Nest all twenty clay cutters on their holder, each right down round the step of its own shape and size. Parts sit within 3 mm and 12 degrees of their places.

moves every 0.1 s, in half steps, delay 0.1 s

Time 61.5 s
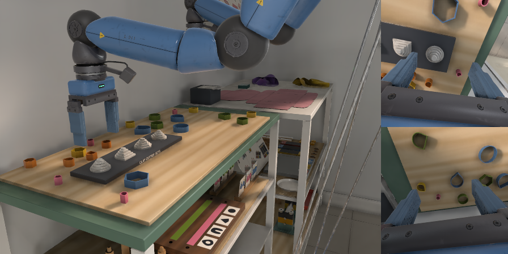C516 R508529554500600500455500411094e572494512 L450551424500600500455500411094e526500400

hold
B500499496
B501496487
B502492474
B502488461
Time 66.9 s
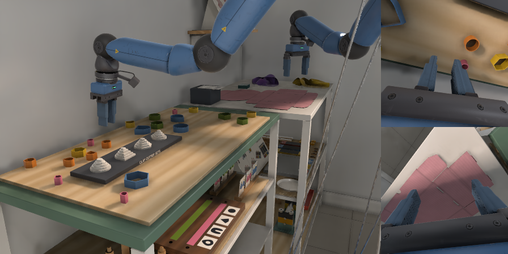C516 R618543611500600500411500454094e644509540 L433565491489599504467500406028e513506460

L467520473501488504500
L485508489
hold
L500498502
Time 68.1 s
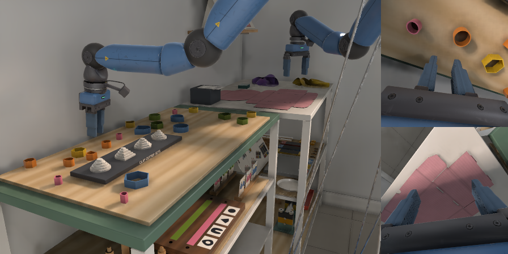C516 R618543611500600500411500454094e644509540 L432568491491600503474500403028e514506462

L563506544495500487500
L546506534498500490500
L528504520500500494500
L513502509
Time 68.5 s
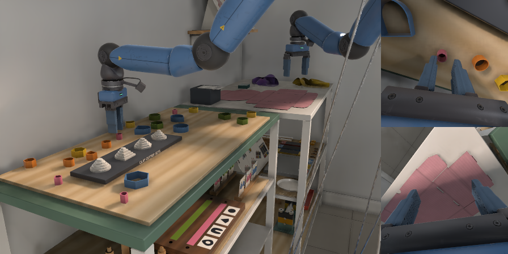C516 R618544612500600500411500454094e644509540 L444569499499600500474500403028e517507465

hold
hold
L500498498
hold
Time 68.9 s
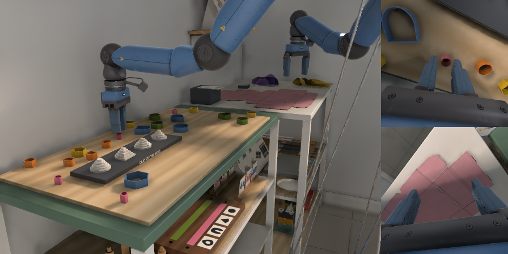C516 R618543611500600500411500454094e644509540 L445570500500600500474500403028e517507465

L499502496500498500500
L497508495
L497518497
L500524498
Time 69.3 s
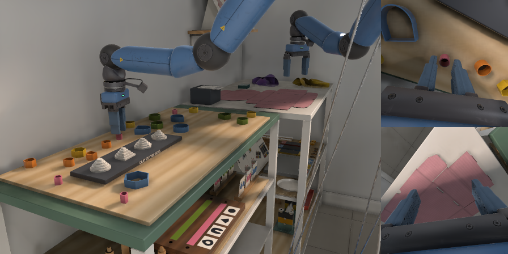C516 R618544611500600500411500454094e644509540 L444571499500600500475500403028e517507465

L500520500
L500514500500500500487
L500508500
hold
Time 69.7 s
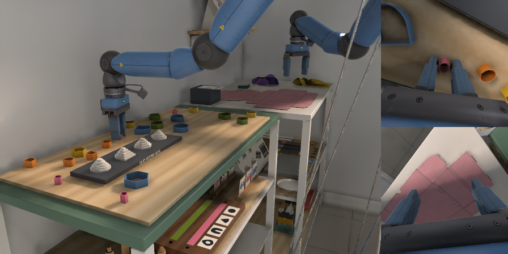C516 R618544612500600500411500454094e644509540 L445575499500600500475500403025e516507465

hold
hold
hold
L502500500500500500496
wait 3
L500488500500500500505
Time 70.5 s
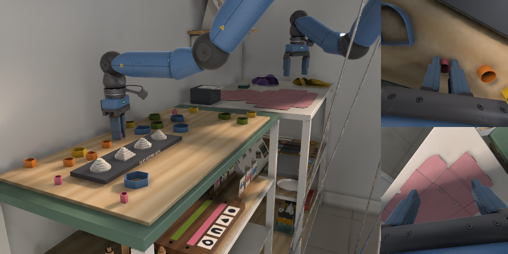C516 R618544611500600500411500454094e644509540 L445575499500600500475500403019e517507465

L500476498
L500458492
L501444481
L503450456
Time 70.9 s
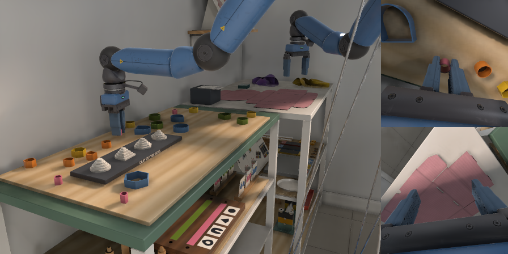C516 R618544612500600500411500454094e644509540 L444568498499600500475500403019e518508464

L504464427
L504480400
L503494382
L505500373
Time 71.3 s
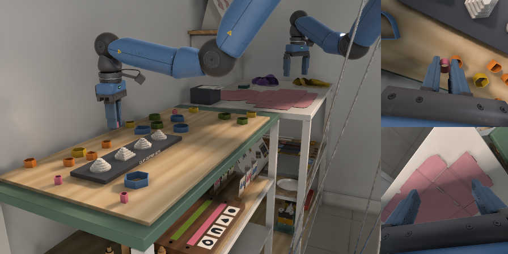C516 R618544612500600500411500454094e644509540 L445562480500600501475501403019e522513454

L505502373
L506504375
L506504377
L505502387
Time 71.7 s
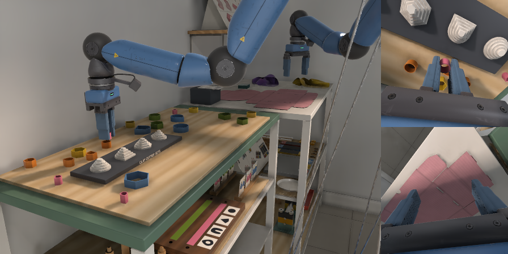C516 R618543611500600500411500454094e644509540 L446562456500600501475501403019e525515446

L504502402
L503502431
L502500458
L500500482
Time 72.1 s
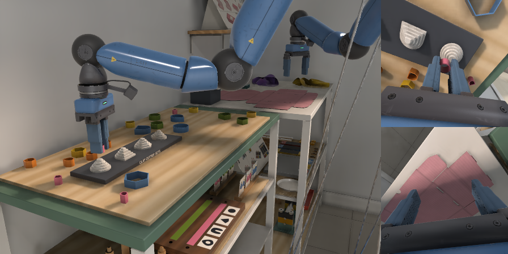C516 R618543611500600500411500454094e644509540 L448563434500600501475501403019e527516439

hold
hold
hold
L500502500
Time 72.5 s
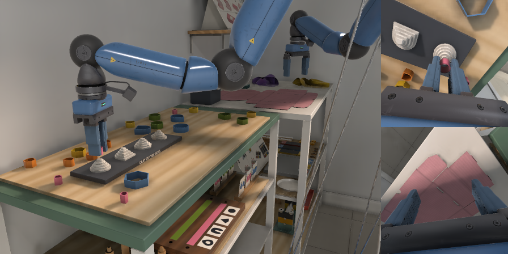C516 R618544612500600500411500454094e644509540 L447563432500600500475500403019e526516438

L500508500
L502514500
L502516500
L500514500
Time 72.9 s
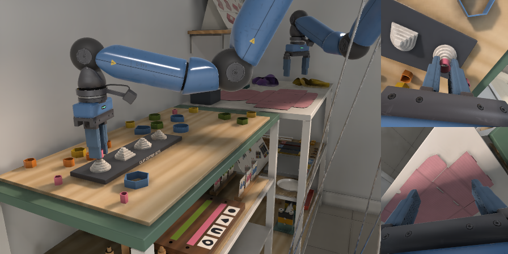C516 R618543611500600500411500454094e644509540 L448565432500600500475500403019e527516438

L500510500500500500510
L500504500500500500509
hold
hold
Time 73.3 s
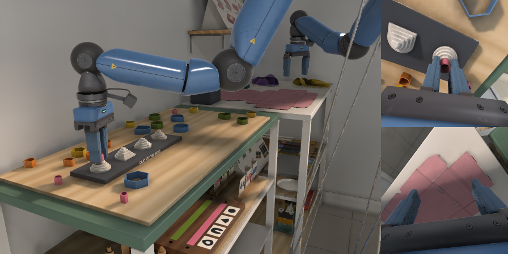C516 R618543611500600500411500454094e644509540 L447567432500600500475500403024e527516438

hold
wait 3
L500492500
L500484500
L500474498
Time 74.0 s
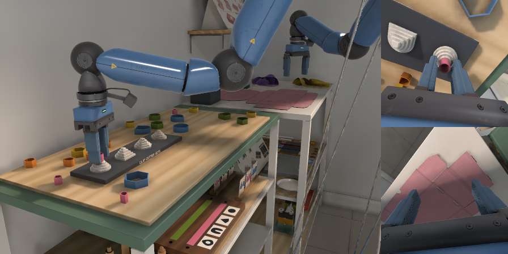C516 R618543611500600500411500454094e644509540 L447566432500600500475500403028e527516438

L497470497500498500497
L485478491500490500500
L471490483500480500500
L452504471500468500500
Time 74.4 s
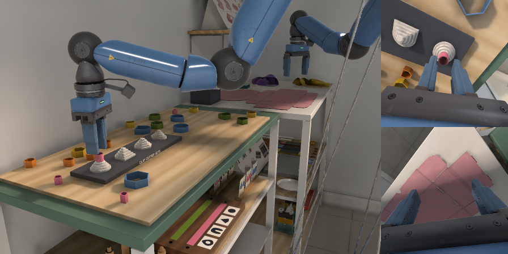C516 R618544611500600500411500454094e644509540 L446561431500600500478500402028e525515438

L436514460500456500500
L434522457500454500500
L439526462500458500500
L454526472498468500500
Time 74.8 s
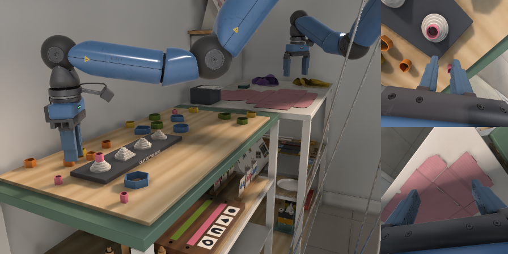C516 R618543611500600500411500454094e644509540 L432565423501600500511500401025e509505433

L473522484499480502500
L488514493
L498508499
hold
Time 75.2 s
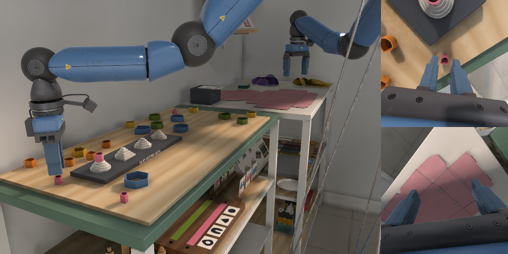C516 R618543611500600500411500454094e644509540 L427569419500600500524500403025e505501432

L500502500500500500500
hold
hold
hold
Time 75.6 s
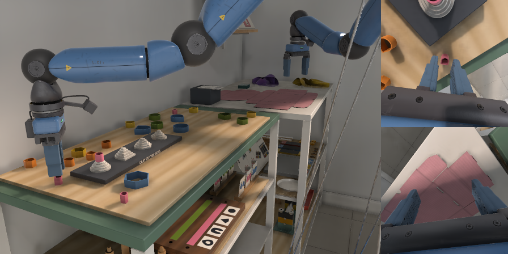C516 R618543611500600500411500454094e644509540 L427569420500600500524500403025e505501432

hold
L502504500
L504510499
L502518500
L500524500
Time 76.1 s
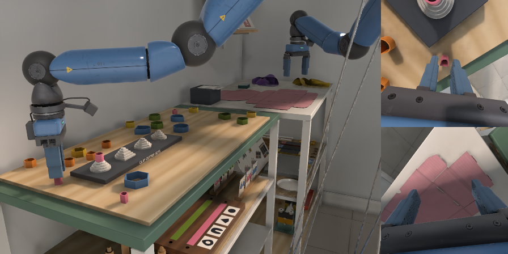C516 R618543611500600500411500454094e644509540 L427572419500600500524500403025e505501432

L500520500
L502514500500500500487
L500508500
L500504500
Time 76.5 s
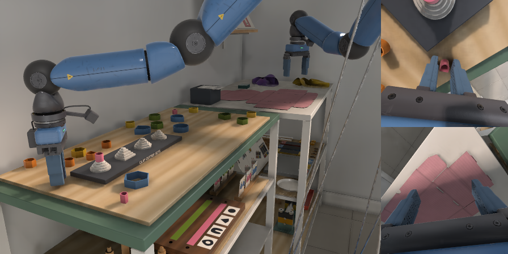C516 R618543611500600500411500454094e644509540 L427575419500600500524500403025e504500432

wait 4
L500500500500500500496
hold
hold
L502488500500500500505
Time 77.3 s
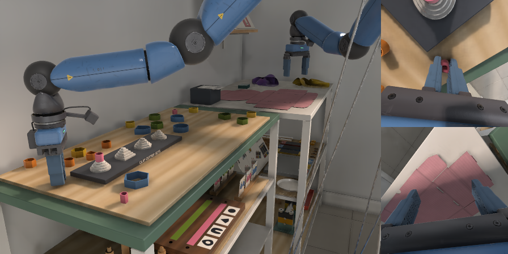C516 R618543611500600500411500454094e644509540 L427575420500600500524500403015e504500432

L502474500
L505456503500492500500
L508440508500480500500
L516442517500464500500
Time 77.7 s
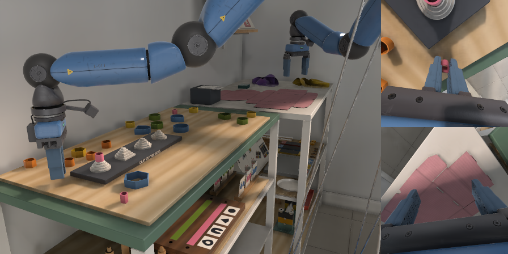C516 R618543611500600500411500454094e644509540 L428568420500600500528500404015e507503433

L525456525500448500500
L531476532502432500500
L533492535501424498500
L535500534500422498500
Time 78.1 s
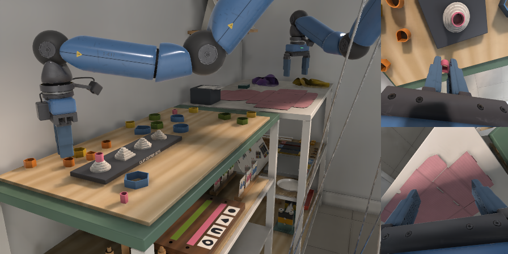C516 R618544611500600500411500454094e644509540 L433560426500600500566500425015e513508436

L535500534500422500500
L534500537500422500500
L533500535500422500500
L535500534500422500500
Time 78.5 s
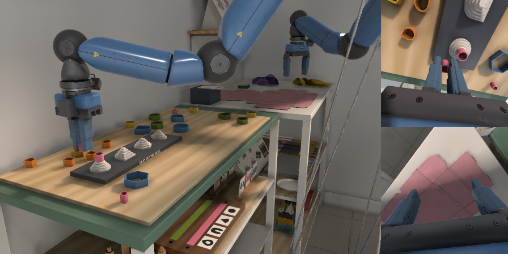C516 R618543611500600500411500454094e644509540 L441560434500600500597500475015e521513439

L535500534502420500500
L534502537502420500500
L533504535500422500500
L535506534500422500500
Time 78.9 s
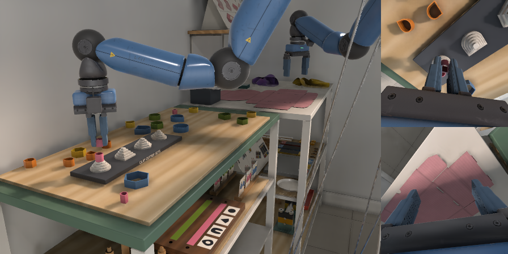C516 R618543611500600500411500454094e644509540 L448561442500600500594500534015e528517442

L535508534500422500500
L531508532500430500500
L527506526500438500500
L519506520502456500500
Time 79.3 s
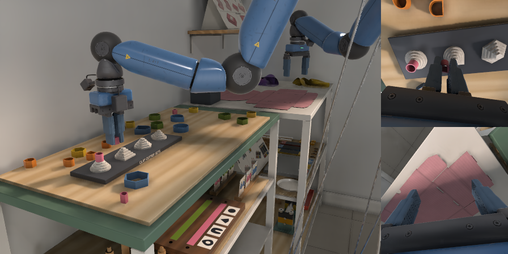C516 R618544611500600500411500454094e644509540 L456562449500600500562500578015e535520444

L511504512502474500500
L505500505500488500500
L502500501500496500500
L500500500
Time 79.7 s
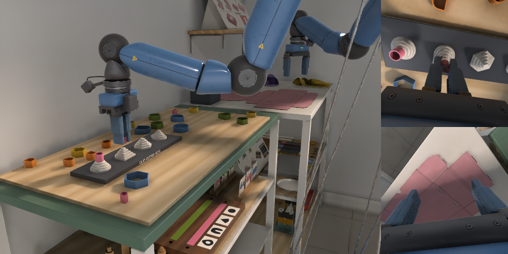C516 R618543611500600500411500454094e644509540 L458563451500600500547500588015e536520444

hold
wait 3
L500498498
hold
hold
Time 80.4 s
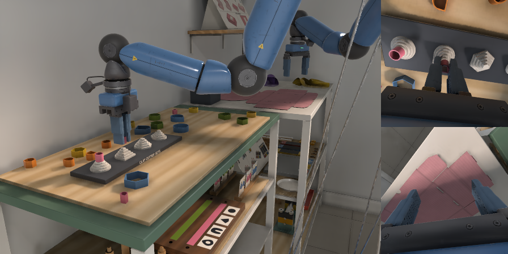C516 R618543611500600500411500454094e644509540 L458563451500600500547500588015e536520444

hold
L500504500
L500508500500498500500
L500514500
L500516500
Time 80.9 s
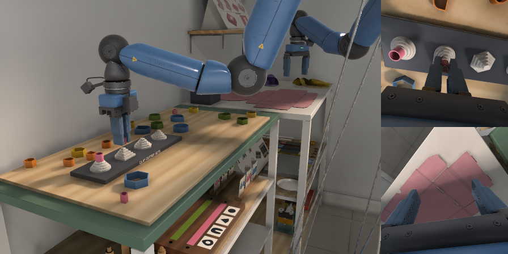C516 R618543611500600500411500454094e644509540 L458564451500600500546500589015e536520444

L502514500
L502510500500500500510
L500504500500500500508
hold
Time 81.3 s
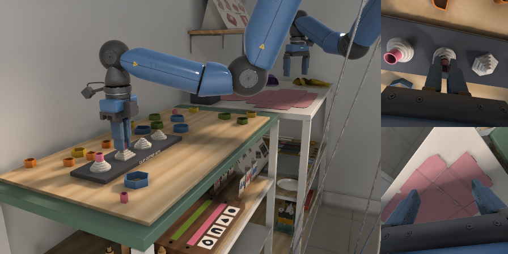C516 R618543611500600500411500454094e644509540 L458567451500600500546500589015e537520444

L500500498
hold
L500500500
hold
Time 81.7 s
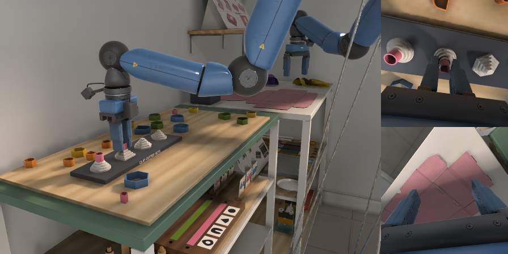C516 R618543611500600500411500454094e644509540 L458567451500600500546500589023e537520444

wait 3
L500492500
L500482500
L500470500
L501466504500504500503
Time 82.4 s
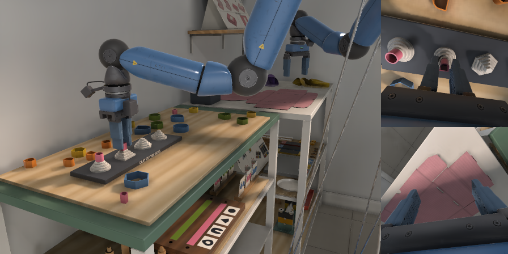C516 R618543611500600500411500454094e644509540 L458564451500600500546500589023e536520444

L504474517500514498500
L511486534498528499500
L515494558497548497500
L520498580497564497500
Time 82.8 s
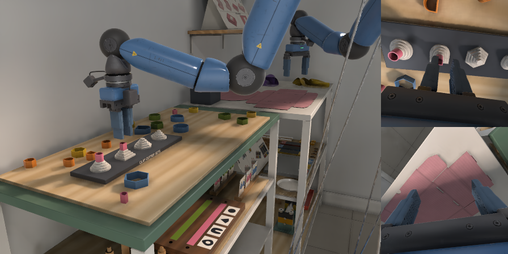C516 R618543611500600500411500454094e644509540 L459560457501600499560500580026e536520447

L521500594497574497500
L524500597495580497500
L523498599495582497500
L523500599495582497500
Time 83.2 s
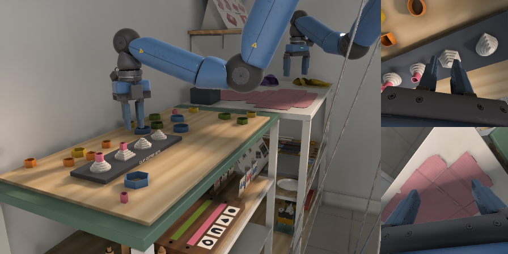C516 R618544612500600500411500454094e644509540 L464560477501600495594500534026e536519454

L521500600494582500500
L521500600494580501500
L521498600496580501500
L521498600496582501500
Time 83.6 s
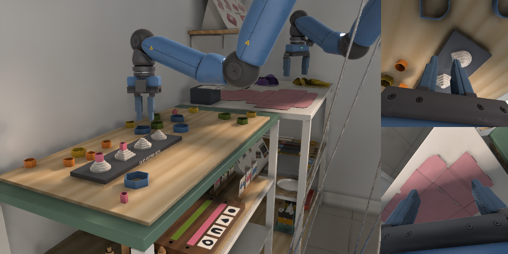C516 R618543611500600500411500454094e644509540 L469560500497599490596500473026e536517463

L521500602497582503500
L519498602497582503500
L519498602497582505500
L519500602497580505500
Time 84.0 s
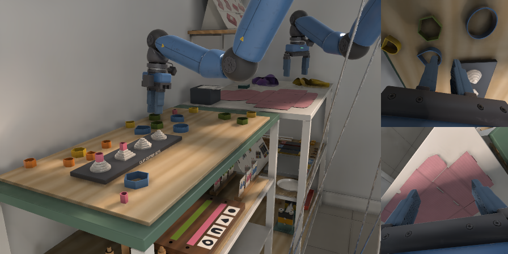C516 R618544611500600500411500454094e644509540 L473559522488599491561500421026e536514473

L520500604499580504500
L520500604500582506500
L522506604501582506500
L522514606501582506500
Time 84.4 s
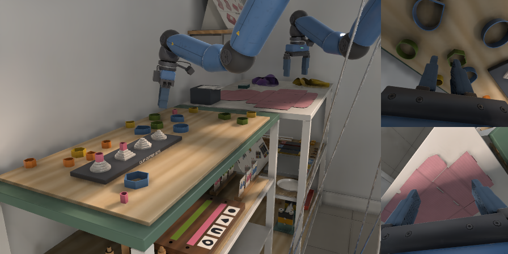C516 R618544612500600500411500454094e644509540 L477560546481598499504500400026e536509483

L522520606501582506500
L524526605503580505500
L522526596505574505500
L518522582505564503500
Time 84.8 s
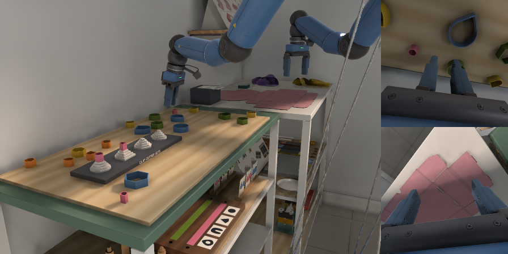C516 R618543611500600500411500454094e644509540 L482564566480597510451499413026e536504492

L515516558504546501500
L508508533502526501500
L503504514502512501500
hold
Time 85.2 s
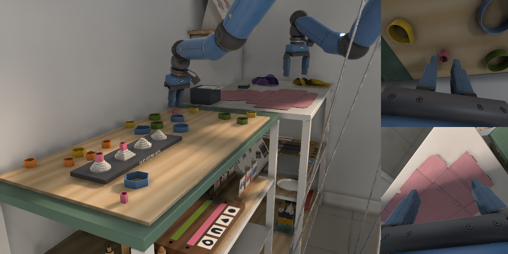C516 R618544612500600500411500454094e644509540 L485568580483597519423499436026e534496500

hold
hold
L498506499
L498512499
